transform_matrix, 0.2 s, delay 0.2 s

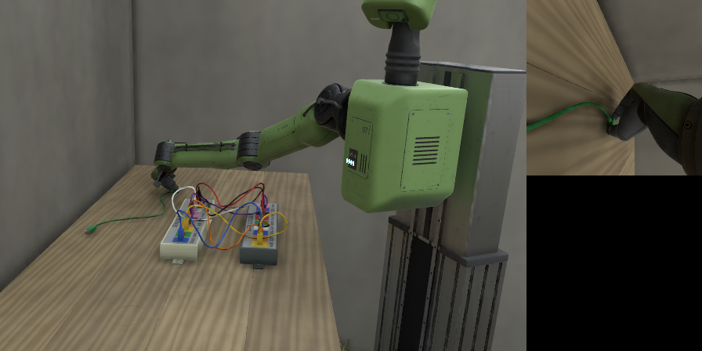R 306 -807 13, -59 -33 -74, 48 -88 1, 2, tips 15 35 124, 15 61 126, 7 44 68, -10 40 60. Base. Camera 689 849 543, -38 -89 -27, -92 38 4
matrix: 0.653 0.479 -0.587 0.306 0.348 -0.878 -0.329 -0.807 -0.673 0.011 -0.740 0.013; gripper: 0.002; thumb: 0.015 0.035 0.124; index: 0.015 0.061 0.126; middle: 0.007 0.044 0.068; ring: -0.010 0.040 0.060
base: 0.000 0.000 0.000

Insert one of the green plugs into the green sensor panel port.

matrix: 0.650 0.476 -0.592 0.304 0.352 -0.879 -0.321 -0.806 -0.673 0.001 -0.740 0.028; gripper: 0.000; thumb: 0.017 0.049 0.120; index: 0.019 0.041 0.120; middle: 0.007 0.044 0.063; ring: -0.010 0.041 0.057
